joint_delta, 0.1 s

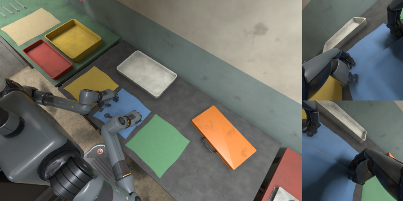R joints 4 41 -55 130 -9 -79 67, 411 -95 16, 1 0 -100, 100 0 1, 13, tips 17 34 122, 25 64 124, 6 63 124, -13 41 62. L joints 3 40 -55 130 -10 -80 66, 410 94 16, 1 -1 -100, -100 -1 -1, 28, tips 17 -27 122, 26 -73 124, 6 -70 124, -13 -40 65. Torso joints 659. Base. Camera 194 -430 977, 36 32 -88, 67 -74 0

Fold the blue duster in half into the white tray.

R498500498498498502501510t499492502i500503501m500504501r500499505 L500500499497497503501488t501493499i500504500m500503500r500500497 B500500500
